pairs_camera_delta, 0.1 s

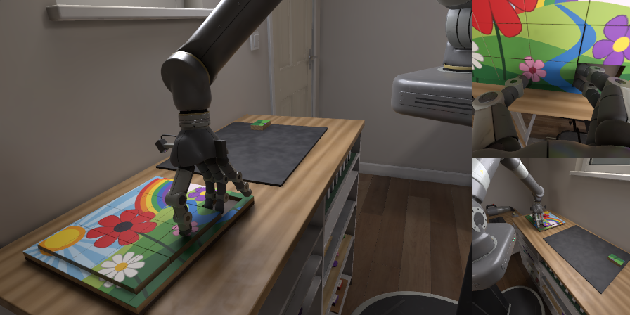R -66 113 660, 7 97 22, 54 -22 81, 89, tips 0 -57 176, 30 54 178, 0 54 178, -30 123 158. Base. Camera 385, -8 -93 -36

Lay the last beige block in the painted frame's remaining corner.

position x=+0 y=-1 z=-1 rotation rx=-0.1 ry=+0.0 rz=+0.0 grip=+3 thumb thumb_x=+0 thumb_y=-3 thumb_z=+0 index index_x=+0 index_y=+4 index_z=+0 middle middle_x=+0 middle_y=+3 middle_z=+0 ring ring_x=+0 ring_y=+2 ring_z=-1
